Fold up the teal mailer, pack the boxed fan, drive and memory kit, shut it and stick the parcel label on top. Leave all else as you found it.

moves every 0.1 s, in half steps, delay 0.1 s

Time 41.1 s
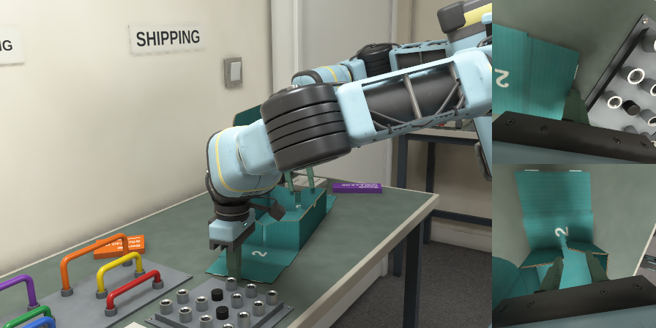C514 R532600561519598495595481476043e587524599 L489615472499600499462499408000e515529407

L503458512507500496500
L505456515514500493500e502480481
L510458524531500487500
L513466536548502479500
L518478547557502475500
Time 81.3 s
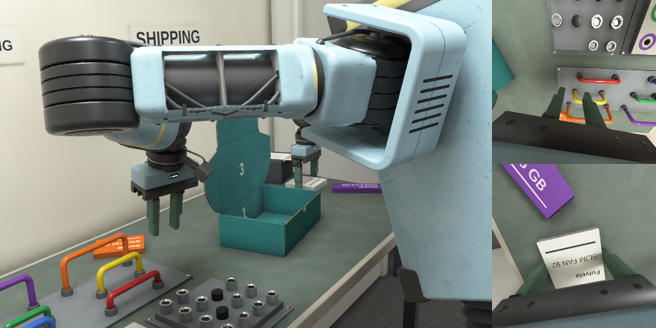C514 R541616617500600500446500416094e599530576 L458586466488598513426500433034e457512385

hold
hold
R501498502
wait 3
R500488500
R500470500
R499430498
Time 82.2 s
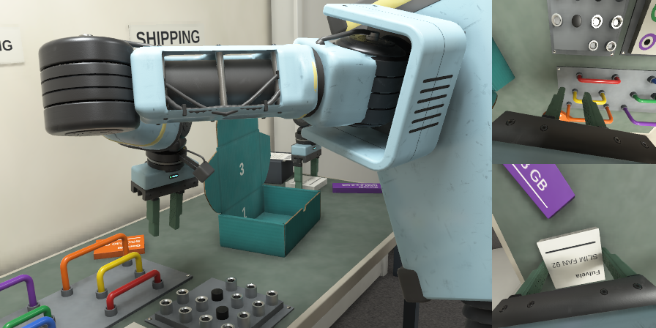C514 R541613618500600500446500416094e600528577 L458586466488598513426500433034e457512385

R500394496e528428517
R499376480500498500500
R501386457
R501412428500498500500
R500442404499496498500e541448502
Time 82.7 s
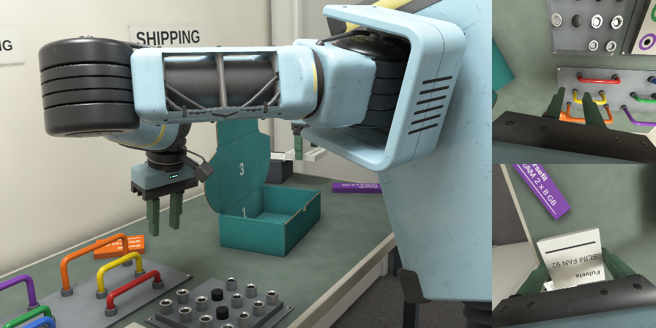C514 R541585609500600501447500415094e611509581 L458586466488598513426500433034e457513385

R500470386499496498500e527458500
R498488378497496499500e517470498
R494498374497496499500
R484496376500496500500
R471500378
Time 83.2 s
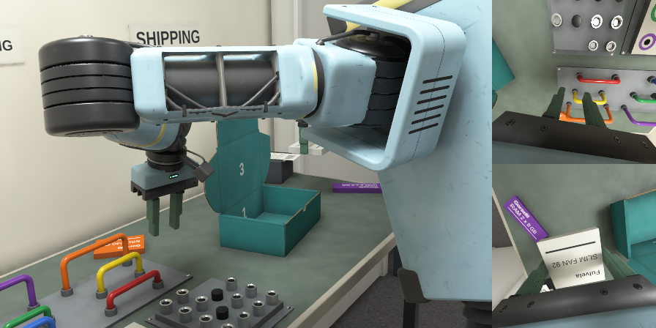C514 R540580576500600501450501413094e614501580 L458586466488598513426500433034e457512385

R458500382498496501500e441488484
R447506388e424490477
R439512394500496500500e415502472
R434526401500496500500e407514465
R430538407e404524458
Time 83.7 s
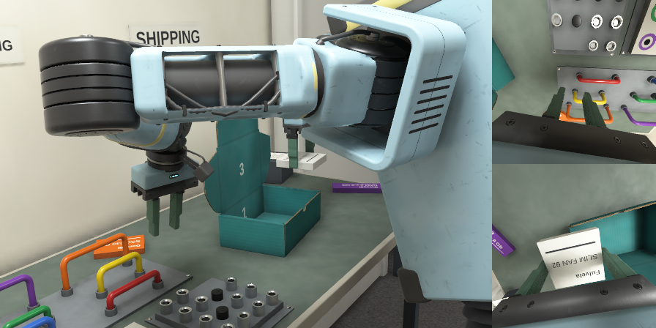C514 R526583546500600500453501412094e593501573 L458586466488598513426500433034e457513385

R426548414498496501500e405532451
R432554424e415540450
R457532454
R486510485
hold
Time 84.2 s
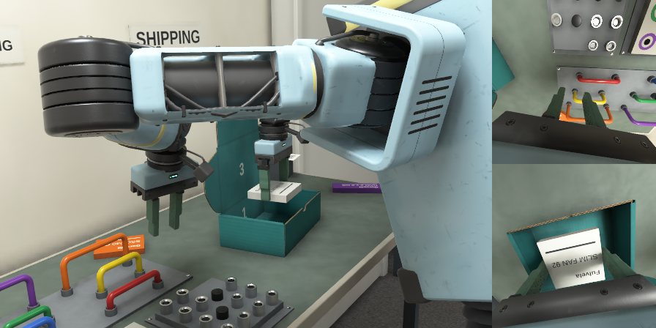C514 R512593530500600500455500411094e576508563 L458586466488598513426500433034e457512385

hold
hold
hold
R499536503
R499574503
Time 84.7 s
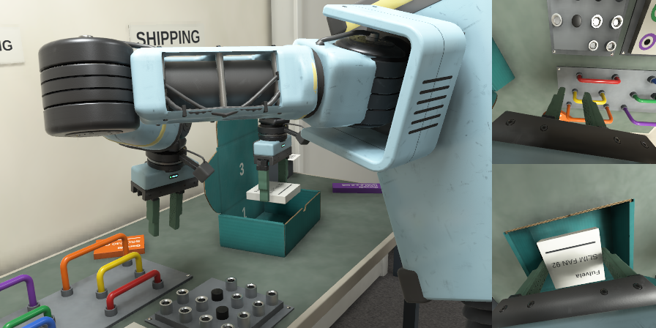C514 R512593530500600500455500411094e575509563 L458586466488598513426500433034e457512385

R500590500500498500500
R497582499e485548487
R500562500e488534488
R500536500500500500513
R500516500
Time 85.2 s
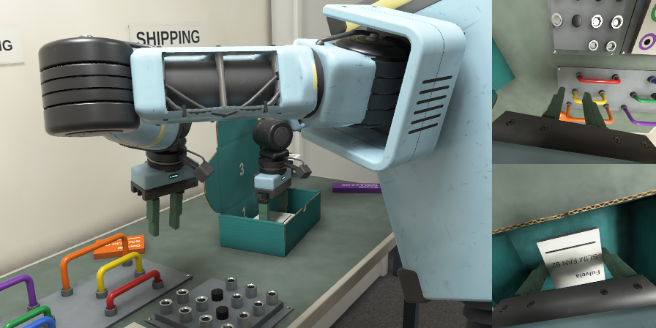C514 R512614530500600500456500410096e572521561 L458586466488598513426500433034e457512385

hold
hold
hold
hold
R501450502 L510486542496530502500
R501402502 L513474581495562503540
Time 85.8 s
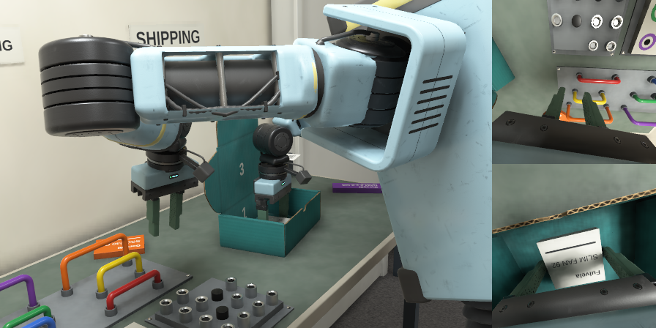C514 R512608530500600500455500411107e573519562 L459584472489598513416498445034e456512389

R504384505e520424514 L495478580492576502540
R517396507500500500500e528428517 L466494563492578502540
R544422525504508503500e553436532 L444500559493578504540
R573456544504516505500 L432502562493580504529
R591478558505520506500 L428500571493582504500
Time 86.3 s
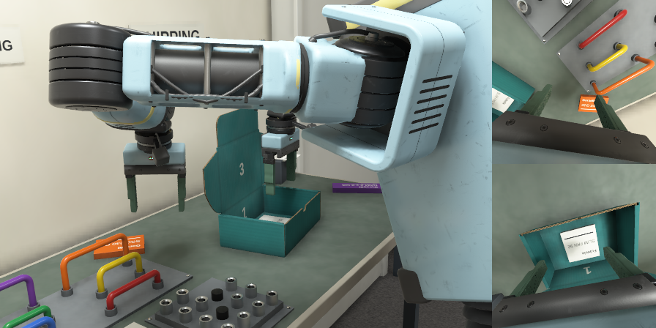C514 R521587536498600502450501413107e585502569 L448582489496599512400495509095e452508408

R597492562505520506500 L427502569491582504500e499502585
R596498560505518506500 L427502565491582504500e504504589
R593498559505518506500 L430504561493580504500e508512590
R595500558505520506500e612492523 L439518552493578504500e512522588
R596498560505520506500e617492516 L447532546493578504500
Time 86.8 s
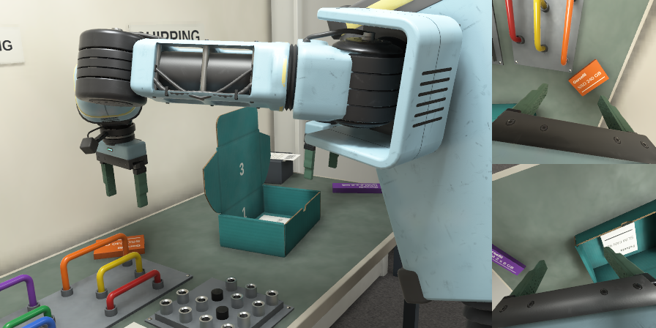C514 R550586554491599509433500425107e615498580 L428585507501600504440497580095e453512433

R596498560505518506500e625506510 L458560536493578504500
R589500554505518506500e627528505 L468582525494572505500
R556500533504512503500e580530501 L481560511495544504500
R519498511 L493520504
hold
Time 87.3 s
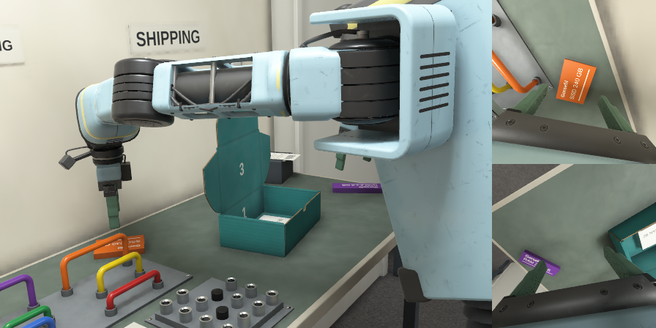C514 R566586564488599512426500433107e639502581 L423598512500600500478500597095e458522447

hold
L503538505500502500500
R501502502 L506572513500504500500
L505574511
L502552504
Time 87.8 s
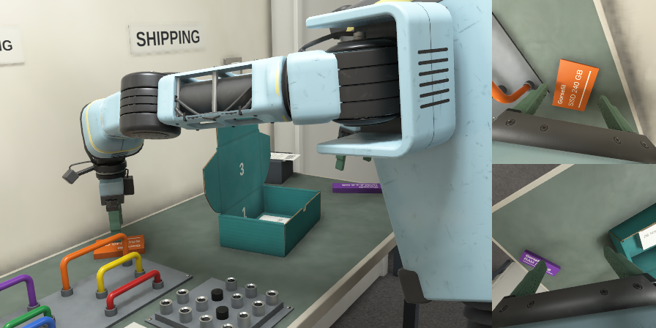C514 R565586564489599513426500433107e639502581 L423610514500600500479500598095e461529451

L500538500
L500528500
hold
L500504500
L499500498500500500496
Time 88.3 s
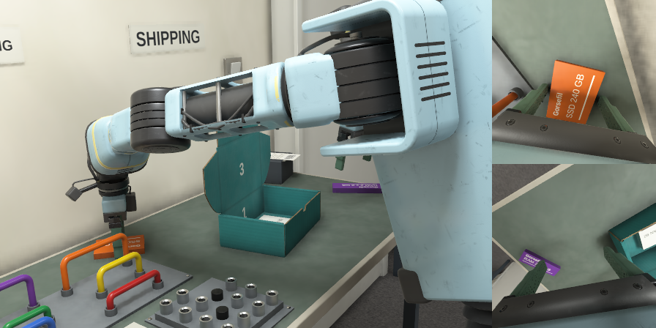C514 R565586564489599513426500433107e639502581 L423615514500600500479500598095e463533453

hold
L500500500
hold
hold
L500500500500500500496
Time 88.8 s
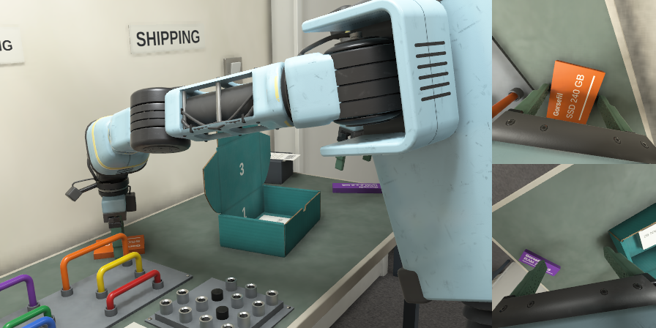C514 R565586564489599513426500433107e639502581 L423615514500600500479500598088e463533453

hold
L500500500500500500496
hold
L500500500500500500496
hold
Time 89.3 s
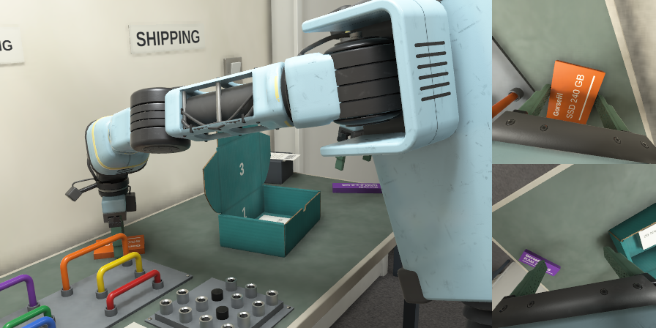C514 R565586564489599513426500433107e639502581 L423615514500600500479500598080e463533453

L500500500500500500496
hold
L500500500500500500496
hold
hold
L500500500500500500506
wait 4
L501498502
hold
hold
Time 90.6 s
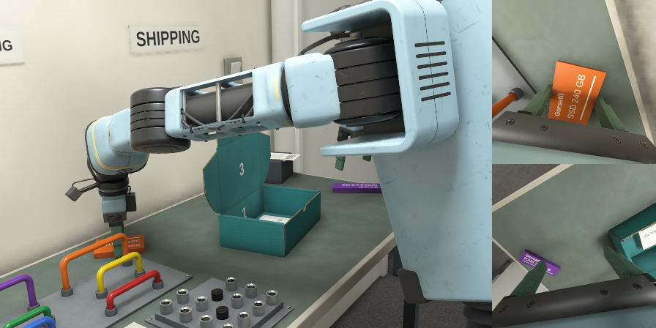C514 R565586564489599513426500433107e639502581 L423615514500600500479500598076e463533453

hold
L500488500
L502470499
L503430496e479448475
L506396490e473426462
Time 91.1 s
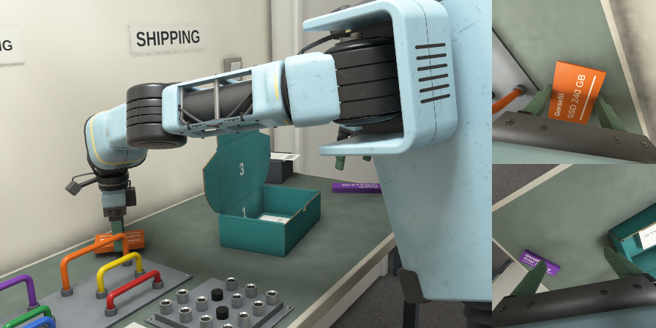C514 R565586564489599513426500433107e639502581 L424608514500600500479500598076e460528450

L521388474500494500500
L535402458499486498500
L549434440499482498500
L562466427499478498500e479464403
L572488416499478498500e486472402
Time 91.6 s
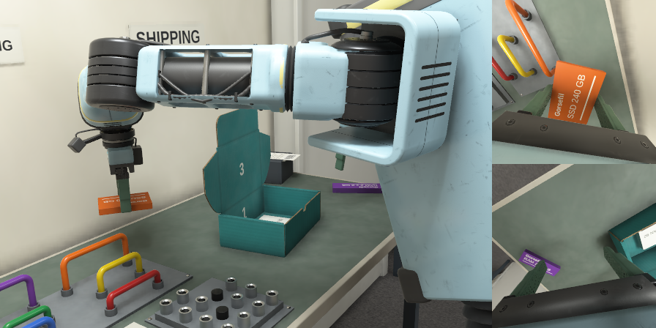C514 R565586564489599513426500433107e639502581 L436586499499600500465500594076e453511429

L578494408499478498500e492482402
L581496407499478498500e497494399
L586498407499478498500e503498405
L592500419499478498500e507500423
L605500437499478498500e507500445
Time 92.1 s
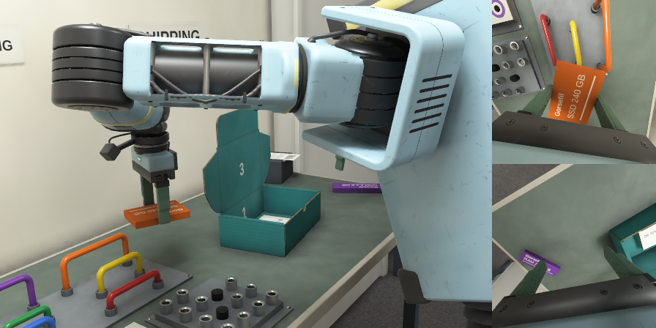C514 R565586564489599513426500433107e639502581 L457584477500600501448499585076e452509403

L616500463499478498500
L622502489497478499500
L622500518499480498500
L618502540499480498500e495490603
L601500564499478498500e502488626
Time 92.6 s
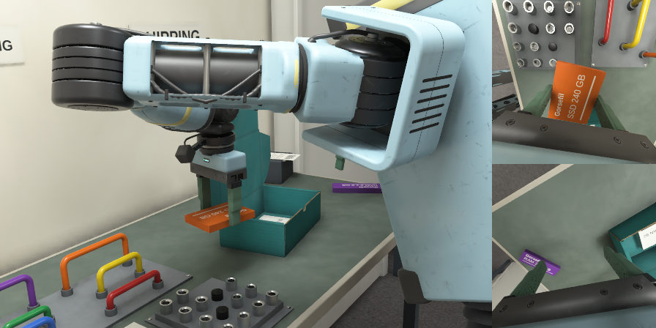C514 R565585564489599513426500433107e639502581 L492584479499600500431500572076e452508413

L582500589499476498500e513494636
L565504606499476498500e524502635
L555502613502478499500e535502625
L545510614502478499500e539514612
L533516617502480499500e547518604
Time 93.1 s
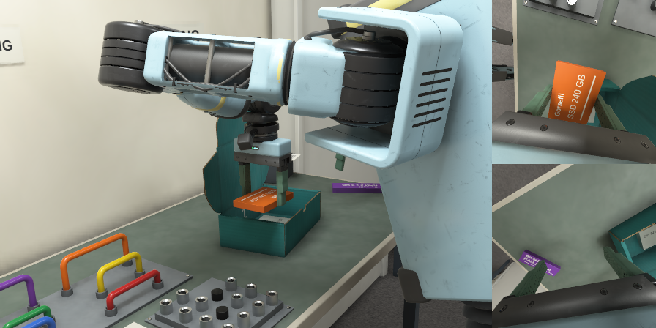C514 R565586564489599513426500433107e639502581 L508586508500600499417501555076e459508449

L523528620502480499500e552526597
L514532620503480501500
L506528593503484501500
L500514545
L496502511
